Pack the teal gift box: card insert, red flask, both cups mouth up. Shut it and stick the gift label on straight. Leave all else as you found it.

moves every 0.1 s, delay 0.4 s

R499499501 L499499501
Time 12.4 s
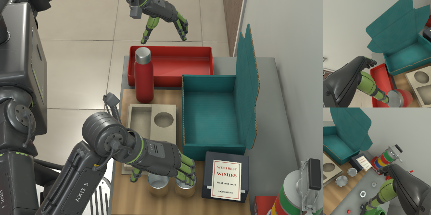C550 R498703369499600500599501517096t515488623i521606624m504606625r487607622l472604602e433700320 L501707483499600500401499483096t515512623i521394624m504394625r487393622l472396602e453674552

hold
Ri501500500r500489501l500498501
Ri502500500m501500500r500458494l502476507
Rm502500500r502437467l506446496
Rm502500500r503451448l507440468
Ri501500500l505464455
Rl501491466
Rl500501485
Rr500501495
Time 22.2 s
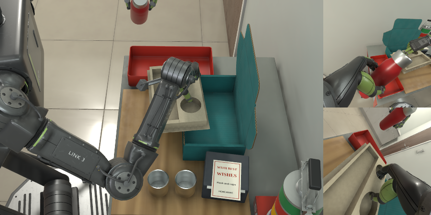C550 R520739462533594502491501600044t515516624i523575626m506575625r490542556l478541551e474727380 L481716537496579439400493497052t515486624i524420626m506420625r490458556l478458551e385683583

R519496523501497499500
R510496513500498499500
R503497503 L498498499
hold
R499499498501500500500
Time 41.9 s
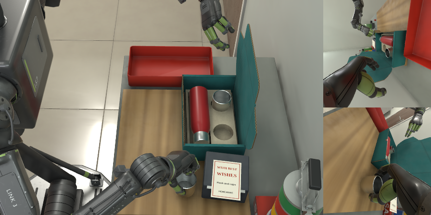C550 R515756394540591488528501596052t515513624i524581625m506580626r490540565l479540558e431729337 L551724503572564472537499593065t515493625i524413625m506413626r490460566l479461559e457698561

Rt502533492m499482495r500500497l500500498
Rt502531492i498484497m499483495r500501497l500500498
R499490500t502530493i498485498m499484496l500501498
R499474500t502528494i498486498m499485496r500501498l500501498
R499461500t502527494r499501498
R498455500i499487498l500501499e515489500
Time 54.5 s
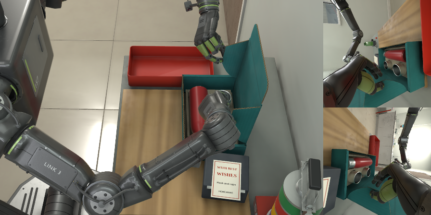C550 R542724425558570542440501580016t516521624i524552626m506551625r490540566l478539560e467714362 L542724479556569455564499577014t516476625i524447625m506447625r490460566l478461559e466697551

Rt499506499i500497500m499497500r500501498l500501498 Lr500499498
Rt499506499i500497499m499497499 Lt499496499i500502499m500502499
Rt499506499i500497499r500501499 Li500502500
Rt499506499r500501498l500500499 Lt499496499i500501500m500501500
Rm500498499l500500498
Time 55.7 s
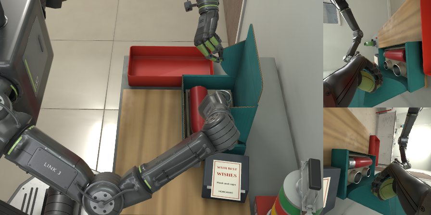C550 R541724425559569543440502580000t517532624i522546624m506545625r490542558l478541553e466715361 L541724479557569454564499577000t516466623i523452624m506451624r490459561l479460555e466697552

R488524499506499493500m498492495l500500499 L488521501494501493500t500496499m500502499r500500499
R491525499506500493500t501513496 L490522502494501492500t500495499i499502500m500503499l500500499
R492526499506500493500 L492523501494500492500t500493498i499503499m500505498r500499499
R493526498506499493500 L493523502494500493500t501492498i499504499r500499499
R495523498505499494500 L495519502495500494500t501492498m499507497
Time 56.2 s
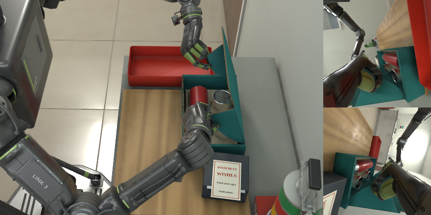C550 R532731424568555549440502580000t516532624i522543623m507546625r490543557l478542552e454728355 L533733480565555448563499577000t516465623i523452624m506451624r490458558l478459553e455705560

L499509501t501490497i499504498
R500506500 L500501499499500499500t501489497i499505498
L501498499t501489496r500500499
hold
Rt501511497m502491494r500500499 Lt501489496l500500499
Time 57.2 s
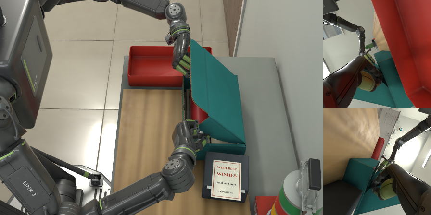C550 R528743424574539555440502580000t516534623i522544623m504546625r490543556l478542551e441739355 L529745481572539442563499578000t516463623i523454624m506453625r490457556l478459551e446716562

R471491502501501502500t500492500i501513501m497514500r500499502l500499501 Lt501488496i498503498m500504497
R468480506504502506500t500481500i504531503m498526501r500500503l501497503
R471469512508504512500i502528502m501522501r500498505l500499504
R482474511508504511500t500491500i500520500m504518500r500500504l501499503 Lt501490497
R494488505i499509499r500500503l501500505
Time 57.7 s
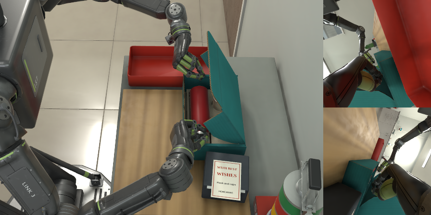C550 R525743424574539555440501580000t515531624i522543623m502547625r490543557l478542551e439739354 L529744481572539442563499577000t515462623i523454624m506454624r490457556l478459551e446716562

R500498501501500501500i499505499m503505499r500500502
Rm502502500r500500502l500500503
Rm502501500l500500502 Lt500499500i500501500m499500500r500499498l500499499
Rt500503500i500499500m501499500r500498502 Lt500502500i501500500m500499500r499500500l501500500
R504497494498501500500t500506500i500495500m501495500r500498502 L499493505502499501500t500504500i501497500m500496501r500501501l501500501
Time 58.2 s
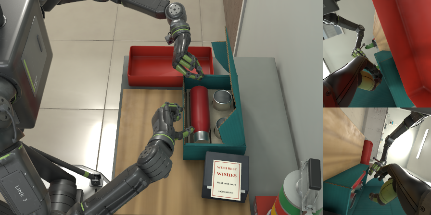C550 R514733428571544554445486583049t515514624i524576626m504577626r490542562l479539556e434739350 L529744481572539442563499577000t515460623i523452625m507453624r490457556l478459551e446716562

R512495485494502500500 L501486512504496503500t500509501i501491501m500488501r500502504l501502503
R518494478492503500500t500504500i500495500m500495500 L503480517505495504500t500514501i501482501m500484500r500502507l501502507
R520494476491503499500t500504500i500496500m500496500 L503478519506495505500t500513501i501482500m500483500r500502508l501502507
R520494477491504499500t500504500i500498500m500497499 L502478519507495505500i499487500m500487501
R519494477491504500500t501512498i500494499m500493498r500501498l500500498 L502478519506494504500m500493501l500500502
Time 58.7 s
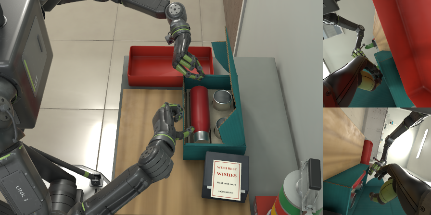C550 R515733428571545554446487583046t515517624i524577625m506577626r490540566l478539560e435739350 L529744482572540443563499578000t515462623i524451625m506451624r490457556l478458551e446715562

R519494478491503500500t500503500i500498500m500498500r500501500l501500500 L504480514505495504500r500500502l500500501
R520494482492503500500t499497501i500501501m500502501r500500501 L508482507504496503500l500500501
R519494491494502500500i500503501l500500501 L511487499503498502500
R517494503 L512492492e515495491
R515494511t500499500 L512494487
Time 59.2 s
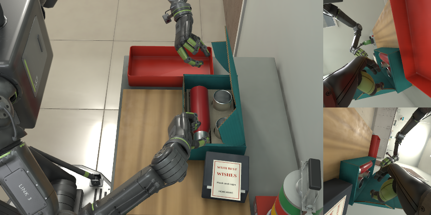C550 R526730415574552542451501587030t516525624i524570625m507570625r490540565l478539559e442731346 L531734492573551455555494583033t515477624i524430626m506429625r490460565l479461559e445705568

R515494514 L513494487
R510495515 L509495486501501500500
R505496516499498500500 L503496486501503501500
R500497515498495501500 L498497485501505502500
R496498515498494502500 L496499486502506502500
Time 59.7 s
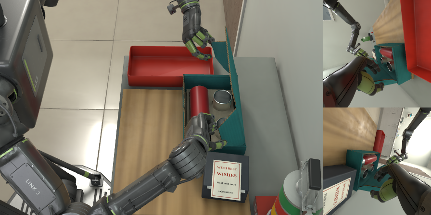C550 R536728412575556535453508588034t515522625i524571626m507571625r490540566l478539560e451725349 L537728491573556460552492585034t515478624i523429626m506429625r490460566l478461560e451701565

R495499515498494502500 L496499486503506501500
R496499515498493502500 L497499486502506501500t499499500
R498499511498494502500 L498499489502505501500t499498500
Rt499503500
Rt499504499
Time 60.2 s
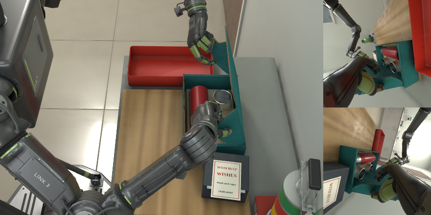C550 R539727421572558538448509585036t516521625i524572626m507571625r490540566l478539560e457723355 L539727484569558457558492581035t516479624i523429626m506429625r490460566l478461560e457701559

hold
Rt499504499i500497500m500498500 Lt499498500i500502500m500501500
Rt499502500i500493500m500495500 Lt499499500i500506500m500505500
R498499501t499501500m500495500 Lm500505500
Ri500493500m500494500 Lt499500500i500506500m500505500
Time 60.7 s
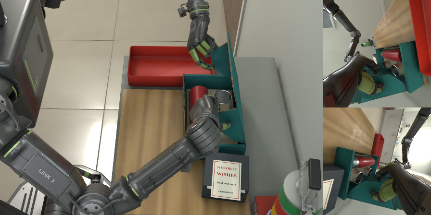C550 R538727425568561541442510581037t516520625i524572626m507572625r490540566l478539560e461721358 L538727480565561454563490577035t516479624i523429626m506429625r490460566l478461560e460701556

R499499500i500493500m500494500 Li500506500m500505500
Ri500493500m500494500 Li500506500m500505500
Ri500493500m500494500 Li500506500m500505500
Ri500493500m500494500 Li500506500m500505500
Ri500493499m500494499 Li500507500m500505500
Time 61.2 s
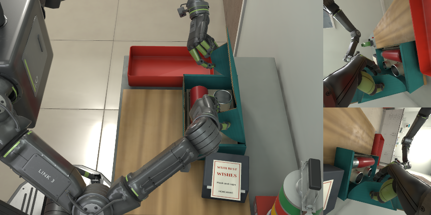C550 R538727425568561542442510581030t516519625i524563626m507565626r490540566l478539560e460721358 L538727480565561454563490577029t516479625i523436626m506435625r490460566l478461560e460701556

Rm500494500 Li500507500m500506500
Rm500495500 Lm500506500
Rt500508499i499498499m500500499r500500499 Lm500506500
Rt500512498i499497499m499499498r500500498l501500498 Lt500492499i499503499m500501499r500500499
Rr500500497 Lt500489498i499504498m500500498r500500497l500500498
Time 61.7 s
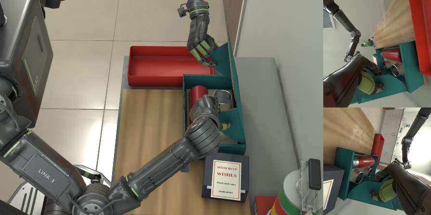C550 R538727425568561542442510581019t515519625i524552626m507555625r490540566l478539560e460721358 L538727480565561454563490577020t515480625i524446626m506443626r490460566l478461560e460701556

Rt500512498i499496499m500498499r500500497l501500497 Ll501500497
Ri499494498m500498499r500500497 L498499499t500488498i499506498m500503499r500500497
Rt500512498r500500497l500500498 Lt499488498r500500497l501499497
R495503501502499497500t500514497i498493497m500498499l500501498 L494503499498502496500t499487498i498507498m500503499
R490510500506499493500t499515497r500501498l500501498 L489510500497505488500t500485497i498508497r500499497l500499498
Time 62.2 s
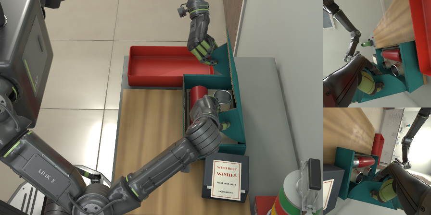C550 R538727425568561541442510581015t516522624i523551625m506552624r490540564l479539558e460721358 L539727480565561454563490577013t516477624i523451625m506448624r490460564l478461558e460701556

R486515500508498490500t500517497m500498500r500501498l500501498 L485516500496507482500t500484496m499502499l500499498e481517512
R485518500508498489500t501518496i498493497m500498499r500501498l500501498 L486519500495507480500t500482496i498507497r500499498
R487519500508498489500r499501498l500501498 L487520500496507480500t500480495i497507497m500502499r500499498l500499498
R489519499508498490500t503518496r499501498l500501498 L489520500496507481500
R492515500506498493500 L493515499497505487500
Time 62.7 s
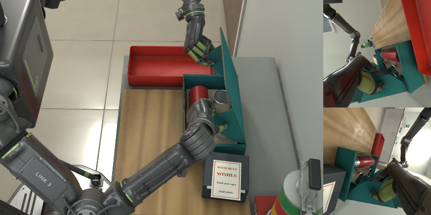C550 R536729425572554544442510581012t515522624i523549625m506549622r491541560l479540554e457725357 L536729481570551450564485575011t516477625i524452625m506452623r490459560l479460554e457703559

R496508501 L497508498499503494500r500499498l500500499
Rt505516496i498492497r500501499
R499502501500499500500
hold
hold
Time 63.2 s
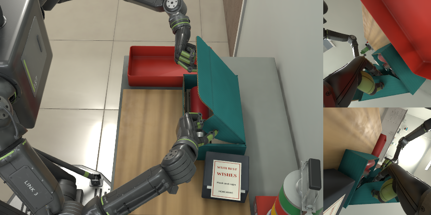C550 R531737424579535551443510581009t513524624i523549625m506547622r490542557l478542552e444736355 L531737482577525441564471572009t515477625i524452625m506454622r490458558l478458552e446713563

Rt505514497r500501499
R499500502t502507499i499496498
R497499502t499500500i500501500r500499500
R486497502t500498500i500503500m500503500r500499500
R475494502500499501500t500497499i500505500m500505500
R469486504503500504500t500492500i501521502m501517502r500499502l500499501
R469478507506502509500t501483500i501527501m500522503r500499504l501497503
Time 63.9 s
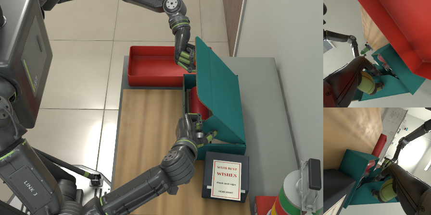C550 R531737424579534551443510581009t514525624i523549625m506547622r490543556l478542551e443737355 L531737482577525441564471571009t515477625i524452625m506454622r490458556l478459551e446714563

R474468514511505516500t501484500i500521500m500519503l500498505
R478458520516507522500t501490499m500515502r500499506
R480454524518508525500l500500502
R480454523519509526500t500506500m500505500r500500504l501500502
R480454522519509527500t500511501r500500502
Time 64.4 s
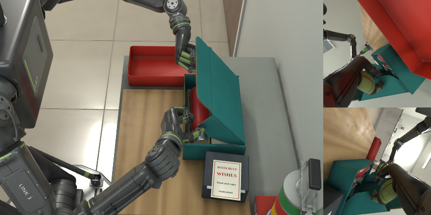C550 R519732427577538552443503582041t514511624i524569627m507564624r490541558l478540553e438738351 L531737482577524441564471571009t515477625i523453625m506454622r490458556l478459551e446714563

R482456522519509526500t500511501r500500502l500500502
R488464523518513524500l500500502
R494473523517517522500
R502484522515521520500
R509492521514525518500e505520551
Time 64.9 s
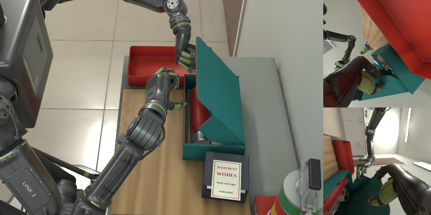C550 R508709440564553555466455583057t515507624i524579626m507579625r490540565l479539558e443736354 L531737482577524441564471571009t515477625i523453625m506454622r490458556l478459551e446714563

R514497521512527516500e504518557
R516499520511528515500e507509550 Lt503480495r499499499
R516500520511528515500e512499543
R516502519511527515500e516492537
R518508514508521511500e514490522
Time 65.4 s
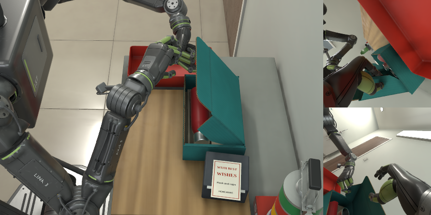C550 R507697452561561551515428568051t515514625i524579626m506579625r490540566l478539559e449741370 L532737482577525441564471571009t515477625i523453625m506454622r490458556l478459551e446714563

R518514508505514507500e510491504
R511518502e504495491
R500519499501502501500e500499484
R490518499e497501482
R485515499501500499500e495502484
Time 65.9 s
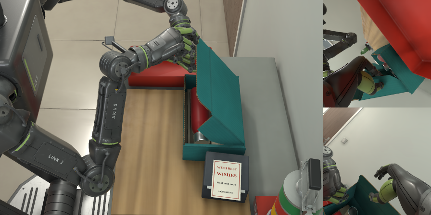C550 R517699463564569534559428536051t515514625i524579626m506579625r490540566l479539559e455740390 L532737482577524441564471571008t515477624i523453625m506454622r489457556l478459551e446714563

R485516500501500498500e490507488
R486518500501500498500
R488520500500500498500
R490522500500500498500i500495499
R494524500500500498500i500494499
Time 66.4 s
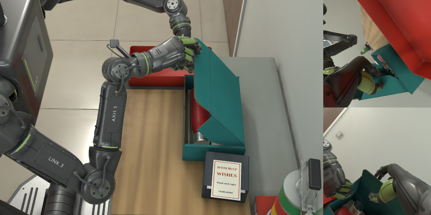C550 R516708464564570532563428530052t515514625i524581626m506579625r490540566l479539559e455740383 L531737482577525441564471571008t516476624i523453625m506454622r489457556l478459551e446714563

R497525499501500499500i500494499e477514497
R501525499501500499500i500494500e478513498
R503524499500500499500e482510497
R503516498
hold
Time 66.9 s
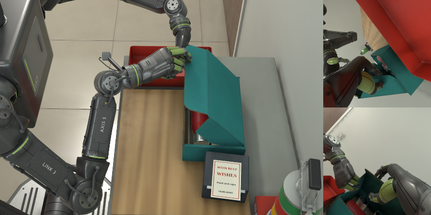C550 R511718464568566533559425529052t515514625i524582625m506580625r490540566l479539559e445747380 L531738482577525441564471571007t516475624i524451625m506454622r489457556l478459551e446714563

R501503499i500502501m500496501
Lt500484496
Ri500503500m499495501
hold
Rm500495500
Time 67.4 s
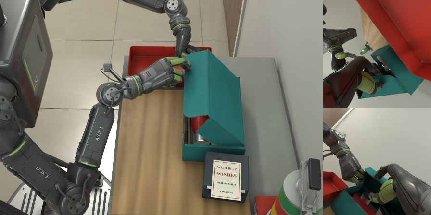C550 R511726464569564534557423528051t515514625i524576625m507582625r490540566l479539559e438751379 L531738482577525441564471571007t516474624i524451625m506454622r489457556l478459551e446714563

Rm500495499
hold
Rm500494499 Lt500492499i499504499
L498495497t500501500i500499500
L493495499t500502500i500498501m500498500
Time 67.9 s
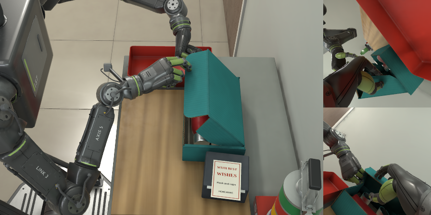C550 R512726464569564534557423528052t515514625i524580625m506581626r490540566l479539559e438751379 L531738482577525441564471571007t516474624i524451625m506454622r489457556l478459551e446714563

R500502498500500500500 L483496503t499504499i500496500m500495500
L477497507t498509499i500487500m501484501r500501502l500501502
Rm500496499 L476497510t499507500i500481500m501483502r501503503l501503504
R502501498 L481496516t499500501i500485500m500485503r500501505l501502505e481490515
L488495525t499493501r500501503
Rm499498500 L497491529501499503500m500496501r500500502e487493509
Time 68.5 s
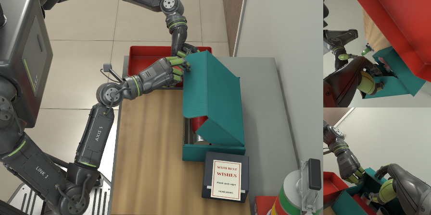C550 R511726464570563535557422528050t515514625i524580625m506578625r490540566l479539559e438751379 L527737483576525440565471571014t517478624i524448625m506450622r489457556l478459551e444713565

Rm499499501 L507485528501495508500r500500502l500500502e497493504
R502503497 L516479519502491515500m500499500r500500502
R503505496499501501500m500500501 L525475507504487522500r500500502
R505507495499502501500 L531472497505484526500r500500502l501500502
R506508495m499500501 L533471494505483527500r500500502
